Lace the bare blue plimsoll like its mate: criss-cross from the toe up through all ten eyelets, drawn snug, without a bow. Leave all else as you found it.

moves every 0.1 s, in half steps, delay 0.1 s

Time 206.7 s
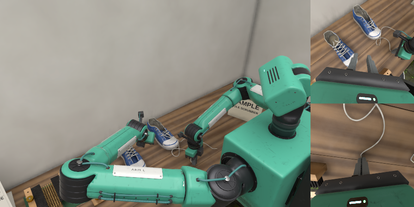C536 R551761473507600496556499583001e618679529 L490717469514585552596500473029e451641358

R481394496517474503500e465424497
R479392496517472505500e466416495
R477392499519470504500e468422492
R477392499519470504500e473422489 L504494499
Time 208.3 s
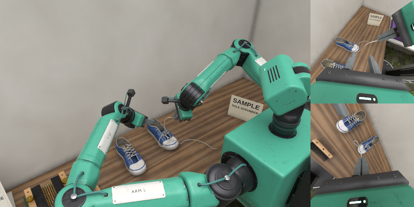C536 R523679471474586543478451584001e600621516 L494674463555563555573496431041e452644340

R460444494517474505500e495468477 L538448506516526490500e495498526
R470454494513480503500 L532458506512522491500
R485474497507488503500 L519476502507512494500
R498490498
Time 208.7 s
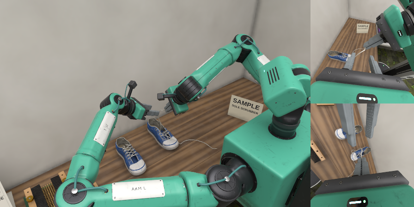C536 R513667470462580547464440572001e598614510 L501663464570552549558499419044e452644344

R502498500500500502500 L504498499
hold
hold
hold
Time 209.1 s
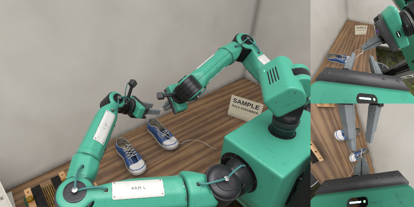C536 R512666470461579547463439570001e598614510 L502662464571551549557500418044e452644345

R504498499
hold
R506498499
hold
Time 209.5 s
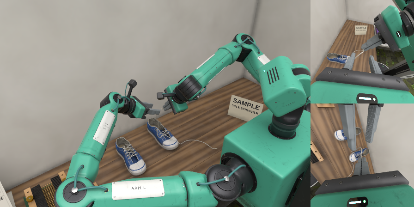C536 R512666470461579547463439570001e598614510 L502662464571551549557500418044e452644345

hold
hold
hold
hold
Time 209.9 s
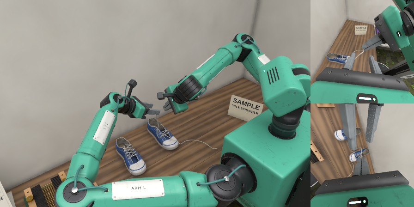C536 R513666470461579547463439570001e599614510 L502662464571551549557500418044e452644345

hold
hold
L516506507500500500495
L530516514500500500490
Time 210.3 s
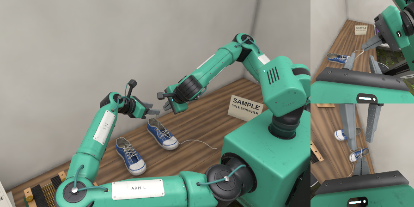C536 R513666470461579547463439570001e598614510 L502662464571551549557500418044e452644345

L534520517
L530518516
L520510508
hold
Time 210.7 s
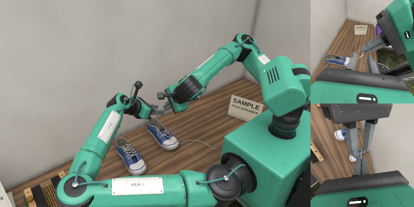C536 R513666470461579547463439571001e599614510 L508666467571551549557500418034e451644349

hold
L502498500500500500466
hold
L504498501
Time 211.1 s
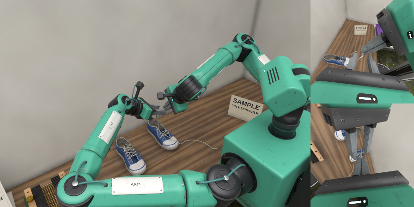C536 R512666470461579547463439570001e598614510 L508667467571551549557500418033e451644349

hold
hold
hold
hold
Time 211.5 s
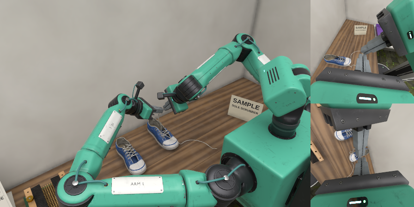C536 R513666470461579548463439570001e599614510 L508667467571551549557499418001e451644349

R506498501500500500513
R511498504500500500520
R516496509
R521496512
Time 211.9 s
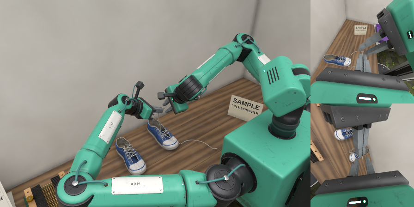C536 R513666470461579548463439570021e599614511 L508667467571551549557500418001e451644349

R516496509
hold
hold
hold
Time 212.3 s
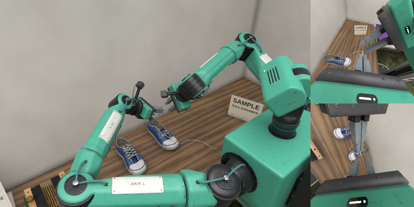C536 R516666472461579547463439571021e602614512 L509666468571551549557500418001e451644349

hold
hold
hold
hold
